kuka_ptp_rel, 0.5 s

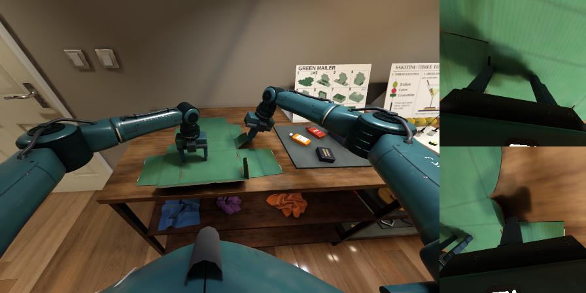R joints 84 26 -89 53 101 -76 23, 618 -174 45, 4 29 -96, 2 -96 -29, 0. L joints 83 16 -93 70 86 -83 56, 542 68 15, 1 0 -100, 3 -100 0, 80. Torso joints 420. Base. Camera 110 -6 456, 75 -5 -66, -7 -100 0

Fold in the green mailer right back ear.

R: PTP_REL {A1 3.56, A2 -8.06, A3 -4.36, A4 3.90, A5 -8.61, A6 -0.27, A7 13.64}
R: GRIP(0.3)
L: PTP_REL {A1 0.02, A2 -0.02, A3 -0.01, A4 0.03, A5 -0.01, A6 -0.02, A7 0.05}
